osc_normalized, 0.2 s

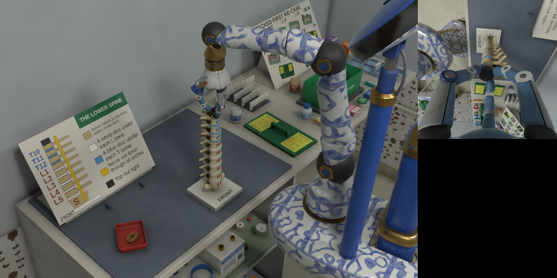R 451 45 1167, 0 0 -100, 80 -61 0, 25, tips 0 -21 147, 16 12 146, -14 15 146. Base. Camera -268 1214 2102, 43 -67 -61, -85 -53 -1

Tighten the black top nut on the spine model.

[0.000, 0.004, -0.001, 0.001, -0.001, -0.614, 0.85, 0.000, 0.000, 0.000, 0.000, 0.000, 0.000, 0.000, 0.000, 0.000, 0.000, 0.000, 0.000]
